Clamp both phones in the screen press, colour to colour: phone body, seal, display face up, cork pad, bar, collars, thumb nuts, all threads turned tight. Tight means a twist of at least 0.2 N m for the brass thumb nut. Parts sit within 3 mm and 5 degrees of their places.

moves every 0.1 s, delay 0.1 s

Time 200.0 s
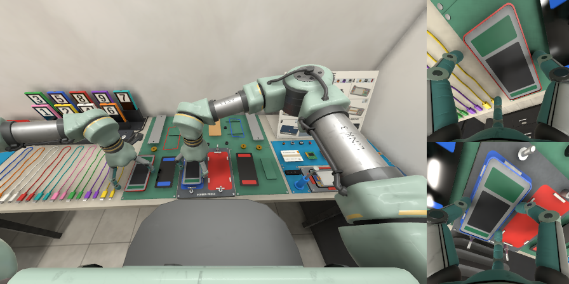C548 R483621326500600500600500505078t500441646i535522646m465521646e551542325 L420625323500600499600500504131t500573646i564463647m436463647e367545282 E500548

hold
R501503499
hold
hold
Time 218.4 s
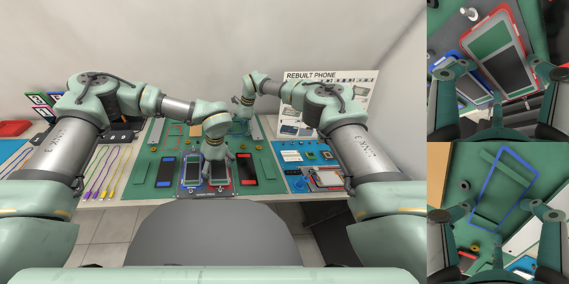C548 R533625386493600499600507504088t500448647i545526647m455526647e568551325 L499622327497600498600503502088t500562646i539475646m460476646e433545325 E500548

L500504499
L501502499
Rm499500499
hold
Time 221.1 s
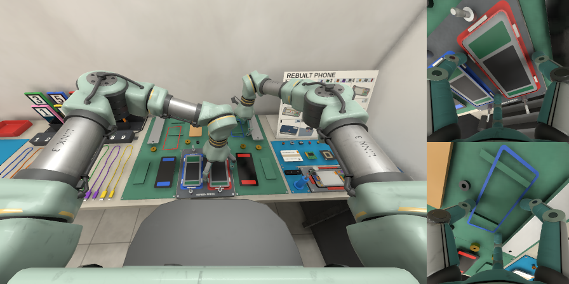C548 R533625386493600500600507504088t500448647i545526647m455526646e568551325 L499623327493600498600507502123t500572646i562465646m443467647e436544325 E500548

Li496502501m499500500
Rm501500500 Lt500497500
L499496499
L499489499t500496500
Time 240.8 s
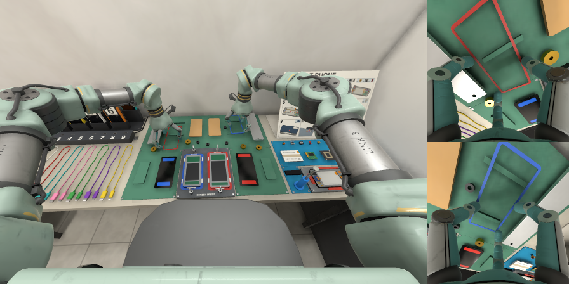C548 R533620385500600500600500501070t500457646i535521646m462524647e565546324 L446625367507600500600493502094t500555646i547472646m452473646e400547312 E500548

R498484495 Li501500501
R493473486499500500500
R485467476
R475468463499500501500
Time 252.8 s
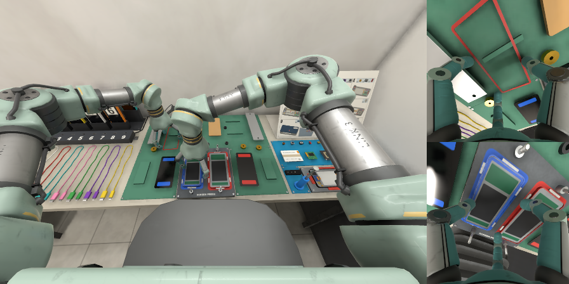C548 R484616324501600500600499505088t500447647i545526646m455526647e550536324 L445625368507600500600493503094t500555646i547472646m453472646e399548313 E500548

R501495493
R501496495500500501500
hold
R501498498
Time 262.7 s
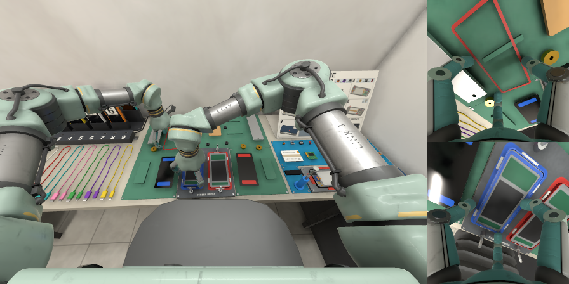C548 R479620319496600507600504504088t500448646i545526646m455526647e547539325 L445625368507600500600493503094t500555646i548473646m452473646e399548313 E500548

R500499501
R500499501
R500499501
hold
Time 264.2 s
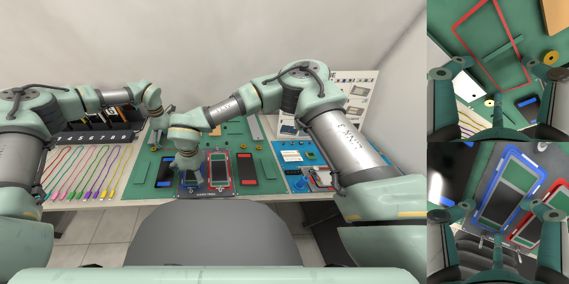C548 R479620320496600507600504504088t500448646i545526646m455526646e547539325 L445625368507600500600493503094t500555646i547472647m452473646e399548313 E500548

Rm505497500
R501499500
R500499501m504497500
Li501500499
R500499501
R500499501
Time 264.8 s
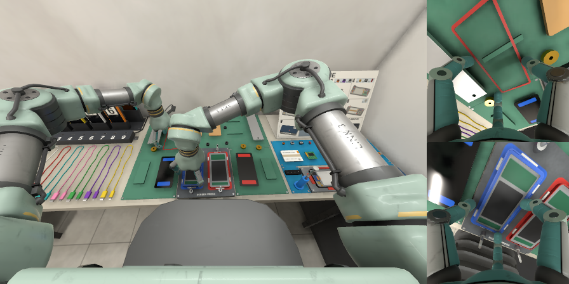C548 R479620320496600507600504504088t500448646i545526646m455526647e547539325 L444625368507600500600493503094t500555646i548473647m452473646e399548313 E500548

hold
hold
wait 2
R501498499
R501498498
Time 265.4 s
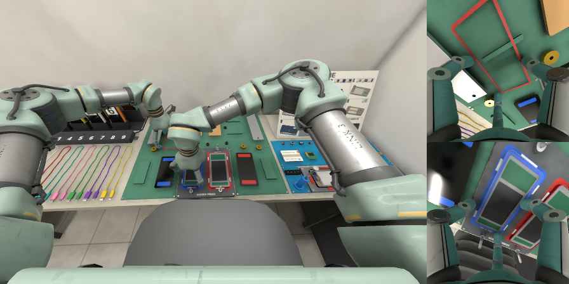C548 R479620320496600507600504503088t500448646i545526646m454526647e547539325 L444626368507600500600493503094t500555646i548473646m452473646e399548313 E500548

R501498497m506498500
R502499497m506498500 Li500500501
R502497497
R503492498499500500500
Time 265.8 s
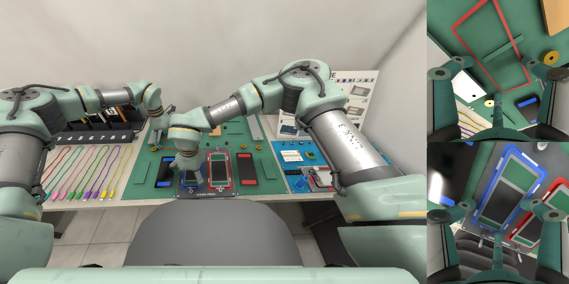C548 R479620319496600507600504504087t500448646i545526646m456525647e547539325 L445625368507600500600493503094t500555646i548473647m452473646e399548313 E500548

R504487500498500499500
R508485504496500498500
R511487508495500497500m502499499
R512491509495500497500m501500499
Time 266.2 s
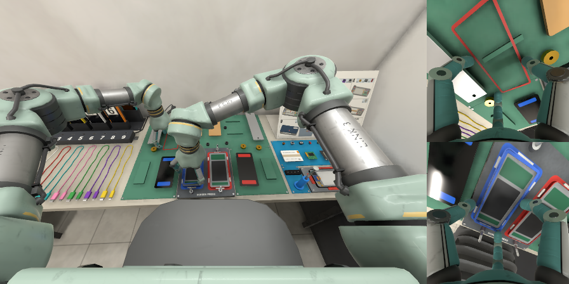C548 R481616320497600504600502503085t500448646i545526646m459524647e549536324 L445625368507600500600493503094t500555646i547473647m452473646e399548313 E500548

R510494507496500497500
R507497504m498501500
Rm498501500 Li501500500
R503498500499500500500m497501501
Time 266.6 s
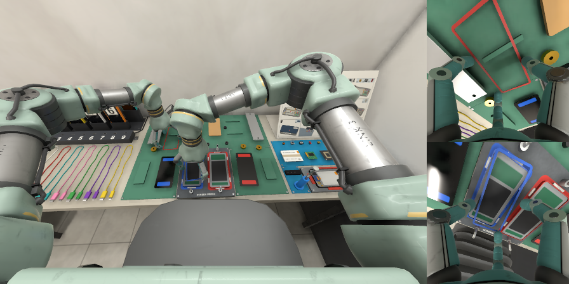C548 R483615322500600500600500503086t500448646i545526646m458525646e550535324 L444625368507600500600493503094t500555646i547473647m452473646e399548313 E500548

hold
Rm497501500
R501499499m498501500
Li501499499
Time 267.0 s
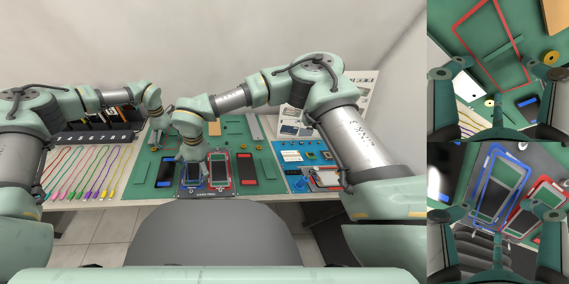C548 R484615322500600500600500503088t500448646i545526646m455526647e551535324 L444625368507600500600493503094t500555646i548473647m452473646e399548313 E500548

hold
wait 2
Rt500505500 Lm501500500
hold
hold
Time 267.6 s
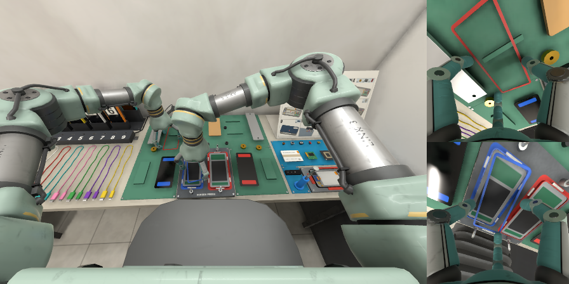C548 R484615322500600500600500503087t500450647i545526646m454526647e551535324 L444626368507600500600493503094t500555646i548472646m452472646e399548313 E500548

Rt500504500
Li499501501
Rt500503500
Rt500503500
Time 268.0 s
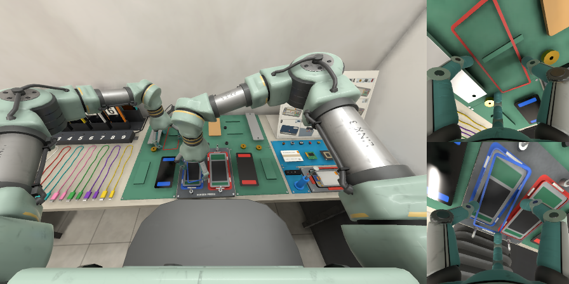C548 R484615322500600500600500504083t500456647i545526646m454526647e551535324 L444625368507600500600493503094t500555646i548472647m453472646e399548313 E500548

Rt500503500
Rt500503500
Rt500503500
hold
Rt500503500
hold
Rt500503500
R499500498501500500500 Li499501500
R497501497502500501500t500503500
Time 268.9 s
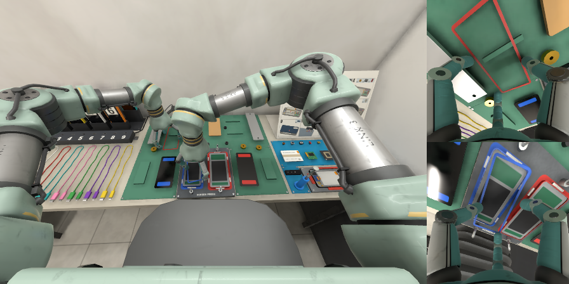C548 R484615322500600500600500503079t500462647i545526646m454526647e551535324 L444625368507600500600493503094t500555646i548472647m453472646e399548313 E500548

R495504495503500501500
R493506495503500502500t500503500
R493507494504500502500 Li499501500
R493508495504500503500t500503500
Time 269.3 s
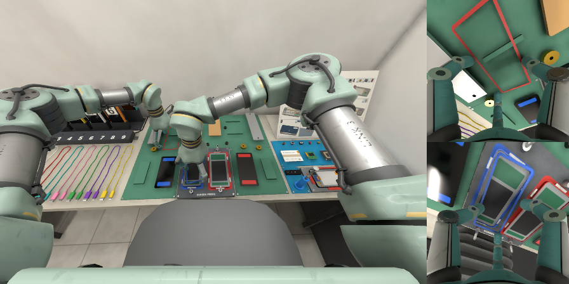C548 R482617321499600502600501503077t500465647i545526646m454526647e549537324 L444625368507600500600493503094t500555646i548472647m453472646e399548313 E500548

R494507495
R495507496503500502500
R496505496
R497503497502500501500
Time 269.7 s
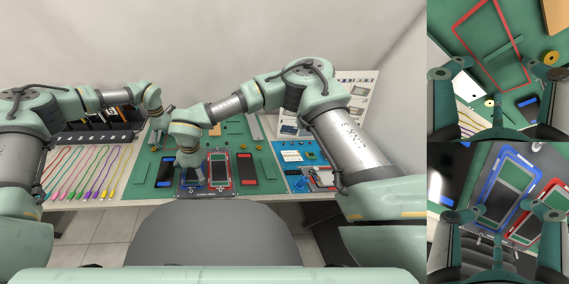C548 R480619320496600506600503504076t500468647i545526646m453527647e547538325 L445625368507600500600493503093t500555646i548473647m453472646e399548313 E500548

R499501498
R500500499
hold
hold
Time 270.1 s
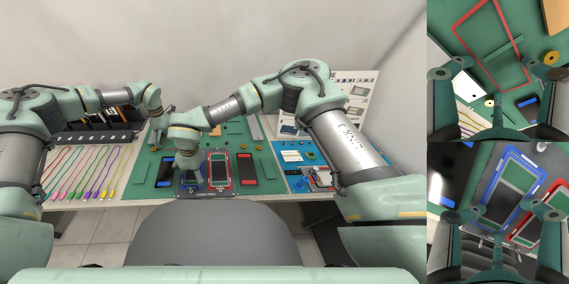C548 R479620320496600507600504504076t500468647i545526646m453527647e547539325 L445625368507600500600493503093t500555646i548473647m453472646e399548313 E500548

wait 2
R500499500
hold
R500499500500501499500
R501500500499502498500
R501500501499503498500
R501501501498503497500
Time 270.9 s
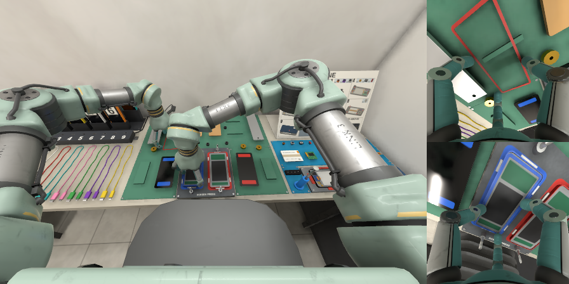C548 R479621320497600507600503502077t500468647i545526646m452528647e546539325 L444625368507600500600493503093t500555646i548473647m453472646e399548313 E500548

R501501501498504497500m502499500
hold
R502500500499503498500m502499500
hold
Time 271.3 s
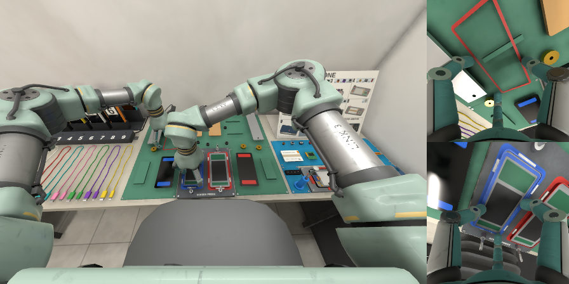C548 R479621321501600505600500499077t500468647i545526646m452528647e544539325 L444625368507600500600493503093t500555646i547473647m453472646e399548313 E500548

hold
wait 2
R501498500m501499500
R501498500500501500500
R501498501500503500500
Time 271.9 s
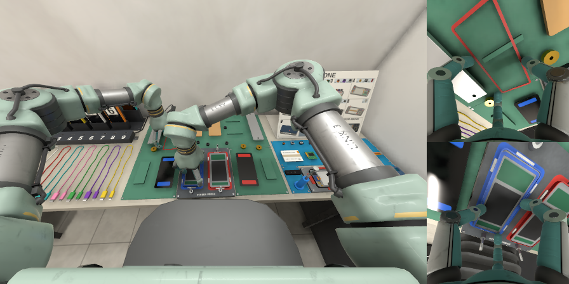C548 R479621321501600504600499497077t500468647i545526646m452528647e544539325 L445625368507600500600493503093t500555646i547473647m453472646e399548313 E500548

hold
hold
Li500500501
hold
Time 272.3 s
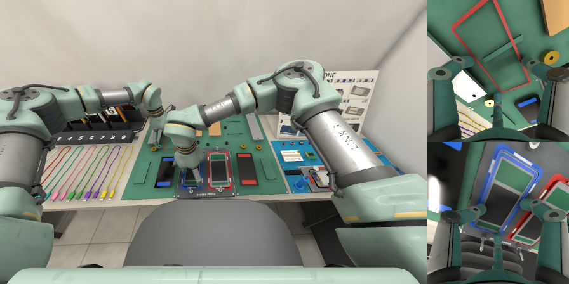C548 R479621321502600504600499495078t500468647i545526646m451528646e544539325 L445625368507600500600493503093t500555646i547473647m453472646e399548313 E500548

hold
R501498500
hold
Rm501499500 Li500500499
R500498500500500499500
R499498501
hold
Rm502499500
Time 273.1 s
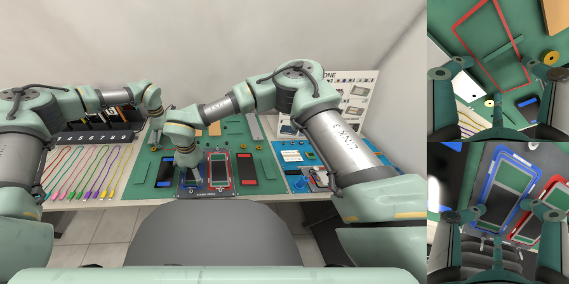C548 R479621322503600504600498495079t500468647i545526646m449529646e544539324 L444626368507600500600493503093t500555646i547473646m453472646e399548313 E500548

Li500499500
Rm502499500
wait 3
R501499499500500502500
R501499500 Li501500501
hold
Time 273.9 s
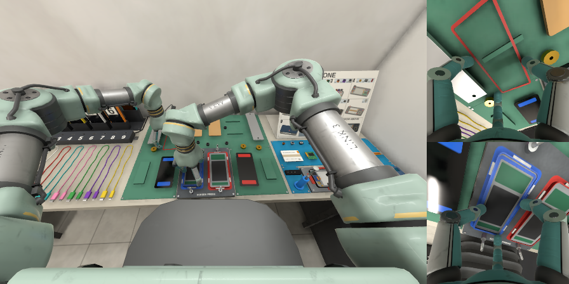C548 R479621322502600504600498495079t500468647i545526646m449529646e544539324 L445626368507600500600493503093t500555646i547472646m453472646e399548313 E500548

hold
hold
hold
R500499500501501499500
R500500500501501497500
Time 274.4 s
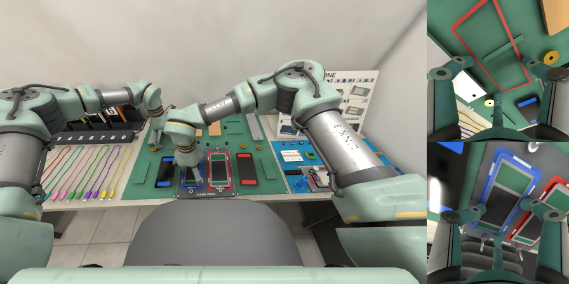C548 R479621322501600504600499495079t500468647i545526646m449529646e544539325 L445625368507600500600493503093t500555646i547473647m453472646e399548313 E500548

R500500500501500496500
R500501499500500495500
R500500499500500496500
R500500499500500497500 Li501499499
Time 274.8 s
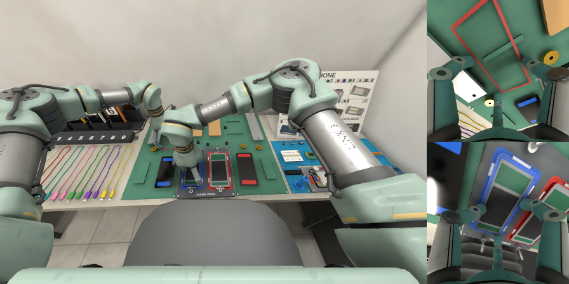C548 R479621322506600504600494494079t500468647i545526646m449529646e541538324 L444625368507600500600493503093t500555646i547473647m453472646e399548313 E500548

R500500499500500497500
hold
hold
hold
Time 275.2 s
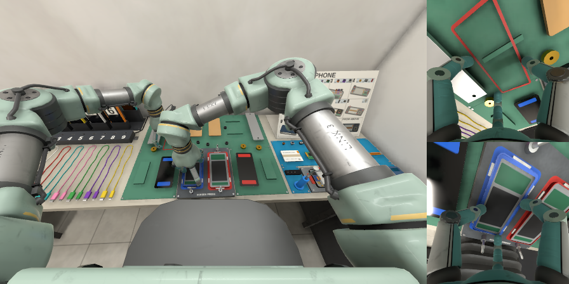C548 R479621322509600504599492494079t500468646i545526646m449530646e539538324 L444626368507600500600493503094t500555646i548472646m453472646e399548313 E500548

hold
Rt500501500
R501500499500500499500
Li500500501
R501500499500500498500
Li499501501
hold
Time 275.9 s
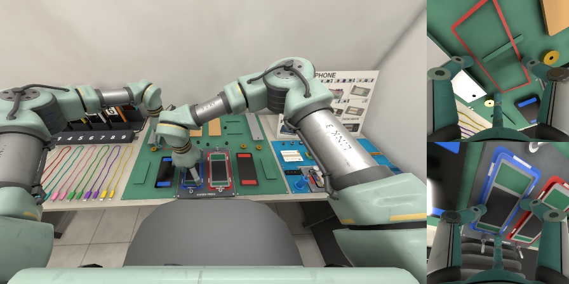C548 R479621322510599504599491494079t500468646i545526646m449530646e538538324 L445625368507600500600493503094t500555646i548472647m453472646e399548313 E500548

hold
Rt500499500m495503499
Rt500498501
hold
Rt500497501m497502500
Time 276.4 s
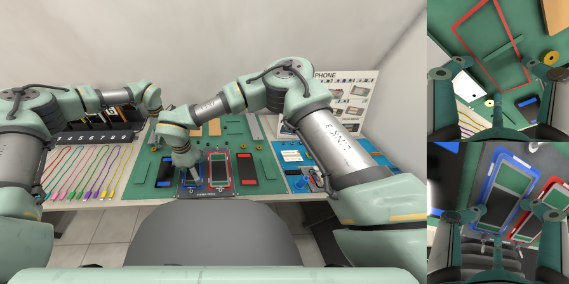C548 R479621322510599504599490494081t500469646i545526646m446532646e538538324 L445625368507600500600493503094t500555646i548472647m453472646e399548313 E500548

Rt500497501 Li499501500
R501501499
Rt500497501m499500500
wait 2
R501499499t500496501 L501496499t500504500i503499499m496498500
R501496499 L501493499i504498499
R502491499500499501500 L502492501500500502500i504498500
R504485499499497502500t500498501 L503494502500500503500i502499500
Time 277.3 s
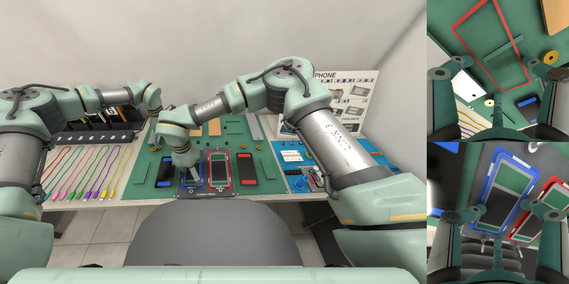C548 R479621322510599504599490494084t500467647i545526646m443533646e538537323 L445625368507600500600493503100t500558646i550471646m450471646e399547313 E500548

R509483499498495505500t500501500e522496502 L504497503500500505500
R514484500497493507500m500500501e533501504 L505499503500500505500
R515489500497494507500t500502499e532505504 L504501502
R513493500497495506500e526505503 L503502501
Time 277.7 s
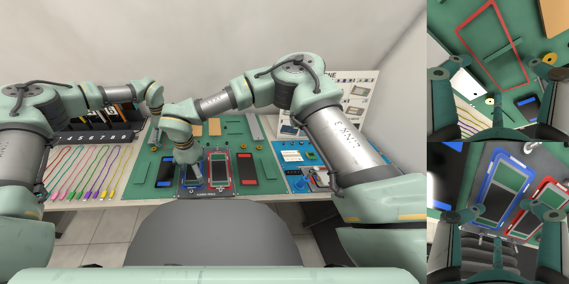C548 R481616322505600502600495500085t500467647i545526646m443533646e547536324 L446624369503600500600497503102t500558646i551471646m449471646e403546315 E500548

R508496500m499501500e515501501 L501503500
R505497499499498502500t500501500m498501500e509500500 L500503499
Re503500500 L500502499
hold
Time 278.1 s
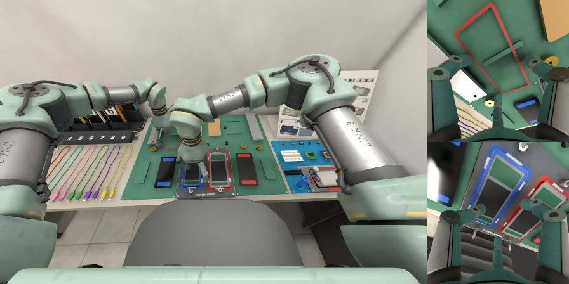C548 R483615322501600500600499504085t500468647i545526646m442533646e550536324 L445625369502600500600498503102t500558646i551471646m449471646e403547315 E500548

Rm498501500 L501500499
R501499499
hold
Rm499501500
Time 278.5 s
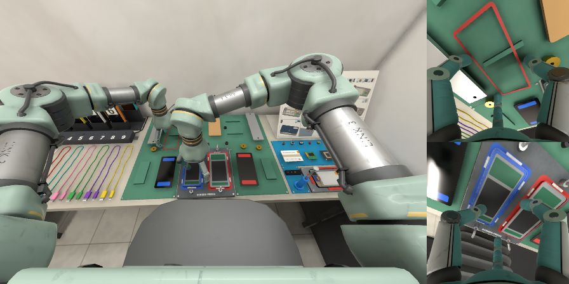C548 R484615322500600500600500504086t500468647i545526646m440535647e551536324 L446626369502600500600498503102t500558646i551471646m449471646e403547315 E500548

Rm499501500
Rm499501500
R501499499
Li499500500
Lt500491500i492504500m508505500
Lt500487500i489506500m511506500
Lt500489500i489506500m511506500
Lt500503500i499502500m501502500
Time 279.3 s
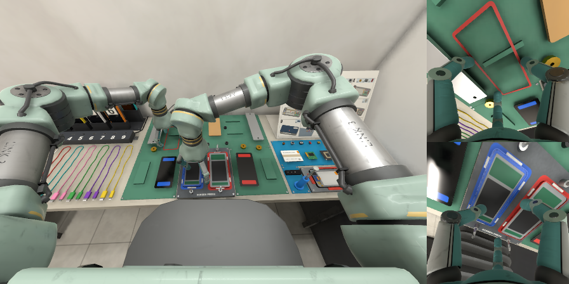C548 R484615322500600500600500504087t500468647i545526646m439535647e550536324 L446626369502600500600498503088t500552647i544473646m456473646e403547315 E500548

Lt500501500i499503500m500504500
Li501503500
Lt500494500i498504500m502503500
Lm502503500
Lm502504500
L500498498500500498500t500496500i499504500
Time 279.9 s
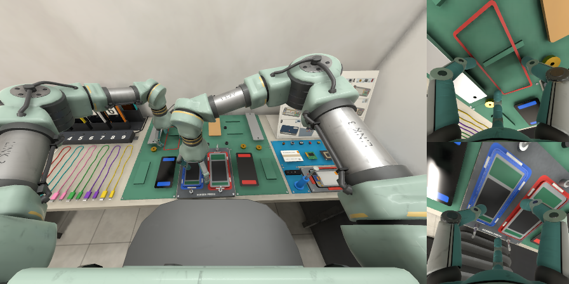C548 R484615322500600500600500504087t500468647i545526646m439535647e550536324 L446626369502600500600498503088t500554647i544474646m457474647e403547315 E500548

L500498498500500497500
L500498498500500496500
L500498499500500496500
L500497499500501496500t500494500i498504500
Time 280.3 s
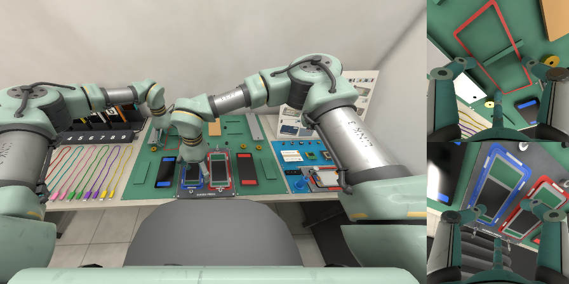C548 R484615322500600500600500504087t500468647i545526646m439535647e550536324 L445626369505600500600495503086t500554647i544475646m457476647e401548314 E500548

Lt500496500i495502500m505502500
L500498499500500498500t500496500i494501500m506501500
Lt500496500i494501500m506502500
Li495502499m505502499
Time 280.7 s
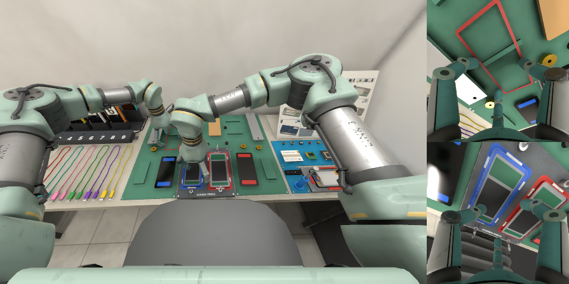C548 R484615322500600500600500504087t500468647i545526646m439535647e551536324 L445625369509600500600491502075t500548647i539478647m462478647e400548314 E500548

Lt500496499i495503499m504502499
Lt500496499
Lt500498500i502499501m497498501
hold
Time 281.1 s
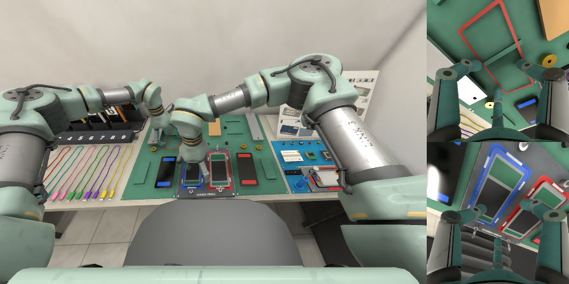C548 R484615322500600500600500504087t500468647i545526646m439535647e551536324 L445625369509600500600491503066t500543646i534480646m465480646e400548314 E500548

hold
hold
L501496499
L501494499
L501492499
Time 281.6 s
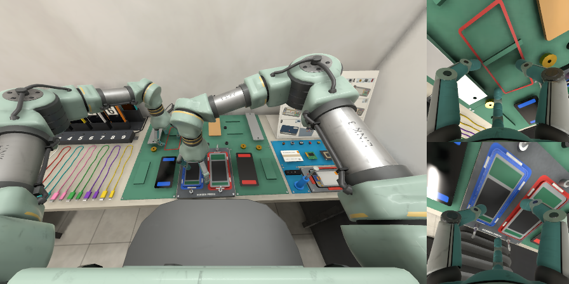C548 R484615322500600500600500504087t500468647i545526646m439535647e551536324 L445625369509600500600491503070t500544646i537479647m462478647e400548314 E500548

L501491498
hold
L501495499
L501497499
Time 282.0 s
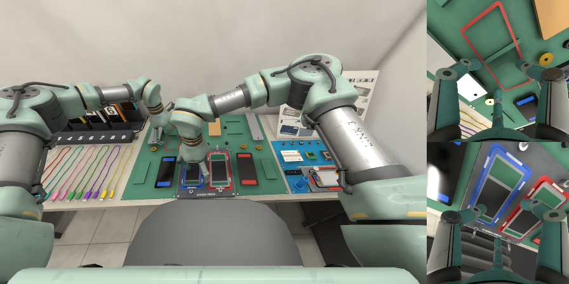C548 R484615322500600500600500504087t500468647i545526646m439535647e551536324 L445623369509600500600491503070t500544646i537479647m462478647e400547314 E500548

hold
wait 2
Lt500508500i508495500m493496500
Lt500515500i514492500m487492500
Lt500514500
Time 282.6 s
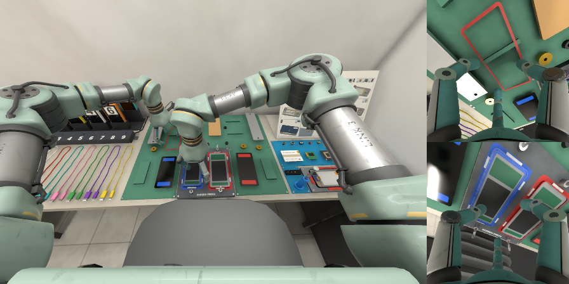C548 R484615322500600500600500504087t500468647i545526646m439535647e551536324 L445623369509600500600491503084t500551647i543475647m457475647e400547314 E500548

hold
hold
hold
L503499499500500501500
L506500500500501504500
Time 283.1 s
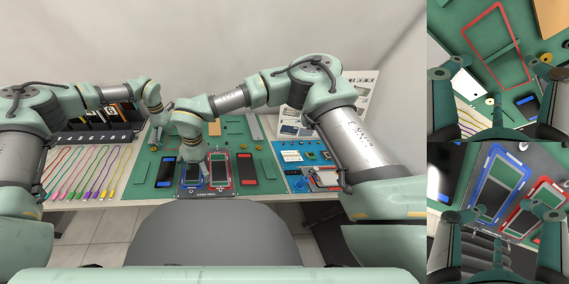C548 R484615322500600500600500504087t500468647i545526646m439535647e551536324 L445623369509600500600491503101t500559647i551471647m450471647e400547314 E500548

L508502501501501506500
L507503501501501507500
L505504500501501505500
L502504499500501503500
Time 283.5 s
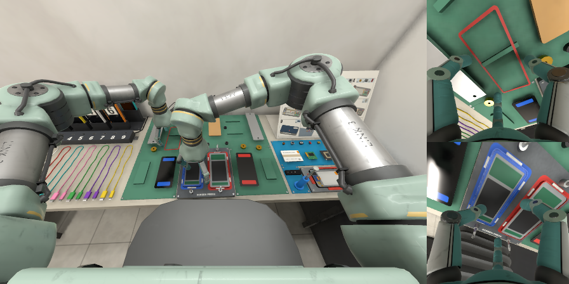C548 R484615322500600500600500504087t500468647i545526646m439535647e551536324 L447624370502600500600498501101t500559647i551471647m450471647e404546316 E500548

L501503499
L501503498
L501502498
L501502498
